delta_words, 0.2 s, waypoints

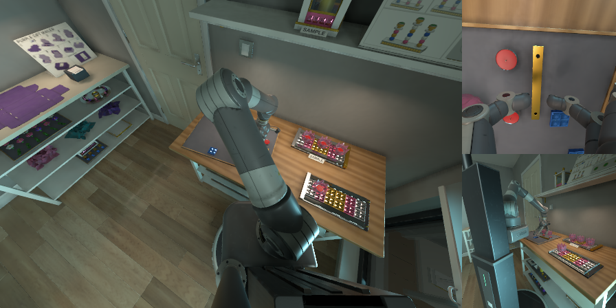R 158 762 554, -2 100 -5, -38 -6 -92, 24, tips 0 -25 158, 30 123 159, 0 22 160, -30 125 157. Camera 824, 0 85 53, 100 0 0

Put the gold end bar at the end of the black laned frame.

R left 1 down 9 away 1 tipaway 1 open 1t500500500i500503498m500500500r500499501
